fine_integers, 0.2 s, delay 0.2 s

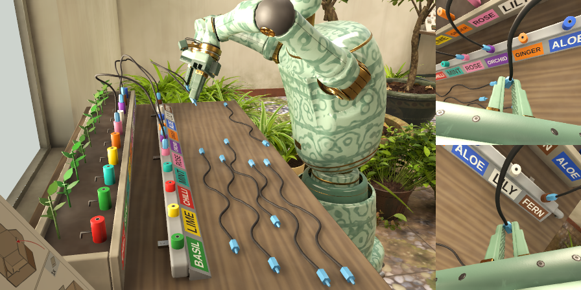R 542 -163 116, 30 0 -95, 73 -64 23, 13. L 555 106 146, 38 26 -89, -40 -82 -41, 13. Base. Camera 689 1225 437, -17 -91 -37, -98 18 1
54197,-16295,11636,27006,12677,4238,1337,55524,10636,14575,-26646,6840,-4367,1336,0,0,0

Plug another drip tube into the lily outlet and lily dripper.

55704,-14360,11681,28275,10679,7189,22,57068,8093,15517,-27434,3456,-7042,36,2,0,1
